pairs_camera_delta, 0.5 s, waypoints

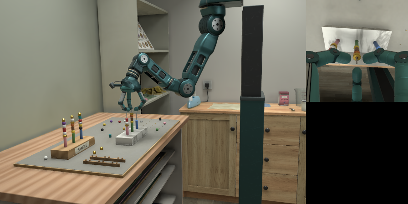R -100 42 1380, 3 99 16, 70 -14 70, 25, tips 0 -21 136, 18 10 136, -18 10 136. Base. Camera 405, -3 -99 -16

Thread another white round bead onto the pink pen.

position x=-16 y=-32 z=+76 rotation rx=-0.2 ry=-2.2 rz=-0.6 grip=+1 index index_x=+0 index_y=+0 index_z=+0 middle middle_x=+0 middle_y=+0 middle_z=+0 | base forward=+0 left=+0 turn_left=+0.0
